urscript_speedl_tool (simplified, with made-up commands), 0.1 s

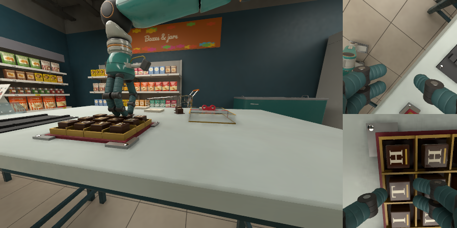R -131 45 326, 3 100 -1, -19 0 -98, 30, tips 0 -24 146, 12 24 146, -12 23 147. L -399 -40 142, -1 100 0, -39 0 92, 32, tips 0 25 145, 12 -24 147, -12 -24 146. Base. Head -8 10. Camera 92, 0 17 98, 100 0 0

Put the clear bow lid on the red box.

right: speedl(in_tool([0.058, -0.042, -0.118, 0.00, 0.00, 0.00]), a=5)
right: rq_move(200)
right: set_thumb([0.000, 0.000, 0.000])
right: set_index([0.000, 0.000, 0.000])
right: set_middle([0.000, 0.000, 0.000])
left: speedl(in_tool([0.000, 0.000, 0.000, 0.00, 0.00, 0.00]), a=5)
left: rq_move(191)
left: set_thumb([0.000, 0.000, 0.000])
left: set_index([0.000, 0.000, 0.000])
left: set_middle([0.000, 0.000, 0.000])
set_base([0.000, 0.000, 0.00])
set_head([0.00, 0.00])
